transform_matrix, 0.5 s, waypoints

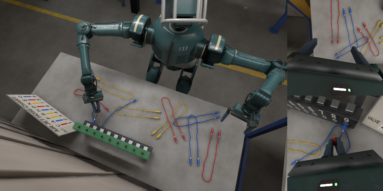R 525 -317 890, 51 33 -80, 54 -84 0, 13. L 376 427 1038, 35 -5 -93, -19 -98 -1, 110. Base. Camera 744 116 1935, -36 -18 -91, -37 93 -3
right matrix: 0.669 0.541 0.509 0.525 0.432 -0.841 0.326 -0.317 0.604 0.002 -0.797 0.890; gripper: 0.013
left matrix: 0.917 -0.186 0.352 0.376 -0.178 -0.982 -0.054 0.427 0.356 -0.013 -0.934 1.038; gripper: 0.110
base: 0.000 0.000 0.000

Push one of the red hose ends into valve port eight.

right matrix: 0.789 0.059 0.611 0.533 0.052 -0.998 0.029 -0.280 0.612 0.009 -0.791 0.878; gripper: 0.000
left matrix: 0.917 -0.186 0.352 0.375 -0.178 -0.982 -0.054 0.427 0.356 -0.013 -0.934 1.038
